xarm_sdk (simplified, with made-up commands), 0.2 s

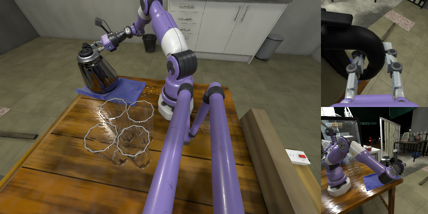R 439 -170 137, 84 47 -27, 53 -81 26, 27. Camera 12 325 400, 10 -62 -78, -99 -16 0
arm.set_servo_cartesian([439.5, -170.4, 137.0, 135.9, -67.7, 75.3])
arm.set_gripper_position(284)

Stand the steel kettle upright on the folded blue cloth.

arm.set_servo_cartesian([439.3, -169.4, 129.0, 138.9, -68.8, 72.5])
arm.set_gripper_position(0)
